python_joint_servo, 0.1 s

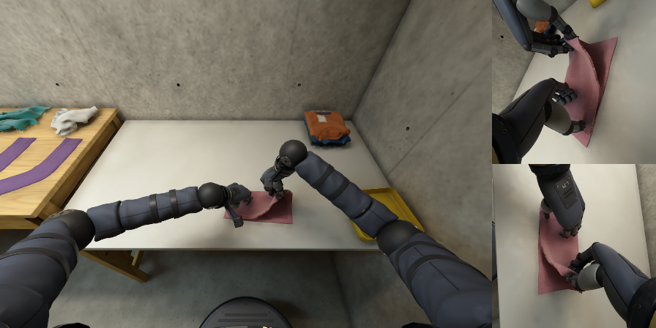R joints 40 24 -49 98 43 -92 -1, 493 -109 87, -21 -34 -92, 60 69 -39, 4, tips 15 37 125, 21 56 126, 4 56 126, -12 49 122, -27 51 109. L joints 48 31 -82 101 30 -51 29, 483 23 20, 7 6 -100, -67 74 0, 50, tips 15 -15 125, 21 -80 125, 4 -80 125, -12 -80 121, -28 -82 109. Torso joints 740. Base. Head 0 49. Camera 128 0 669, 66 0 -75, 0 -100 0
right.servo_j([0.705, 0.427, -0.859, 1.710, 0.750, -1.614, -0.018])
right.gripper.move(0.004)
right.move_thumb(0.015, 0.037, 0.125)
right.move_index(0.021, 0.056, 0.126)
right.move_middle(0.004, 0.056, 0.126)
right.move_ring(-0.012, 0.049, 0.122)
right.move_little(-0.027, 0.051, 0.109)
left.servo_j([0.834, 0.549, -1.427, 1.763, 0.531, -0.885, 0.504])
left.gripper.move(0.050)
left.move_thumb(0.015, -0.015, 0.125)
left.move_index(0.021, -0.080, 0.125)
left.move_middle(0.004, -0.080, 0.125)
left.move_ring(-0.012, -0.080, 0.121)
left.move_little(-0.028, -0.082, 0.109)
torso.move(0.740)
base.move(0.000, 0.000, 0.000)
head.move(-0.001, 0.850)

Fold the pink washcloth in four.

right.servo_j([0.727, 0.415, -0.862, 1.711, 0.755, -1.651, -0.008])
right.gripper.move(0.001)
right.move_thumb(0.015, 0.039, 0.124)
right.move_index(0.021, 0.055, 0.126)
right.move_middle(0.004, 0.055, 0.125)
left.servo_j([0.832, 0.547, -1.428, 1.756, 0.531, -0.881, 0.502])
left.move_thumb(0.016, -0.016, 0.125)
left.move_index(0.021, -0.081, 0.126)
